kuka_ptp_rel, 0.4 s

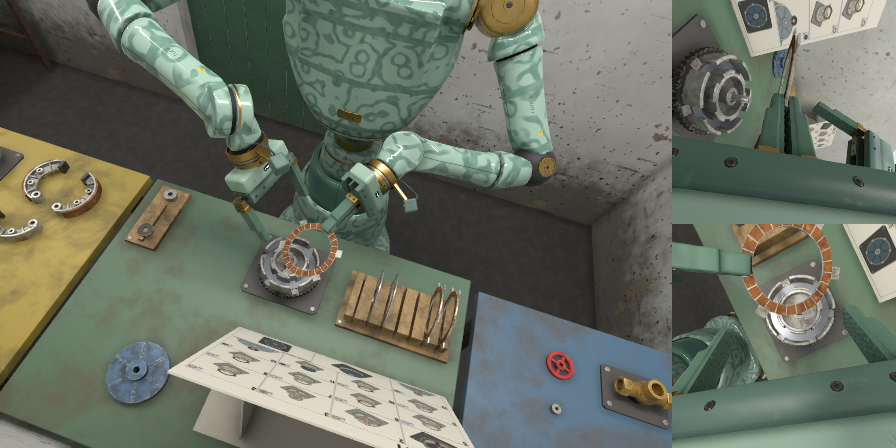R joints 95 32 -97 100 -105 64 -26, 496 -34 191, 12 46 -88, 97 -25 0, 110. L joints 37 38 -65 126 7 -64 -25, 482 53 165, 83 -44 -34, 21 -33 92, 3. Torso joints 359. Base. Camera 884 122 807, -54 -8 -84, -29 95 10

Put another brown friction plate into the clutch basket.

R: PTP_REL {A1 -0.01, A2 -0.04, A3 -0.01, A4 -0.05, A5 0.00, A6 0.00, A7 -0.01}
L: PTP_REL {A1 -9.57, A2 -6.79, A3 2.23, A4 -9.54, A5 -22.52, A6 14.69, A7 11.16}
L: GRIP(0.1)
